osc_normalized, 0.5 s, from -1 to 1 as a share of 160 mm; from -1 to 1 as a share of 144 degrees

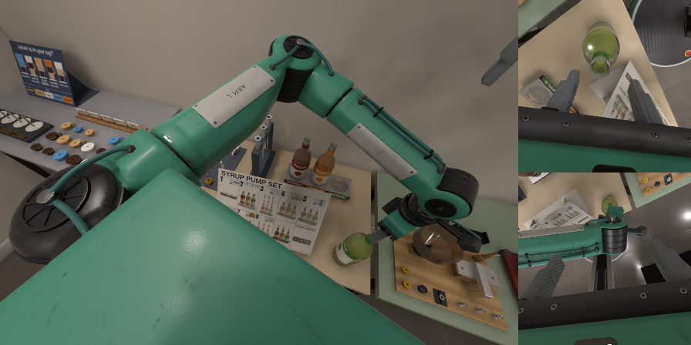R 485 -128 710, 0 0 -100, 0 -100 0, 110. L 439 -141 328, -1 0 -100, -90 43 1, 62. Base. Head 35 54. Camera 115 40 830, 47 34 -81, 57 -82 0

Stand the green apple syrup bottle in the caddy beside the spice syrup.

[0.000, 0.000, 0.000, 0.000, 0.000, 0.000, -1.00, 0.038, -0.021, -0.129, 0.000, 0.000, 0.000, -0.13, 0.000, 0.000, 0.000, 0.000, 0.000]
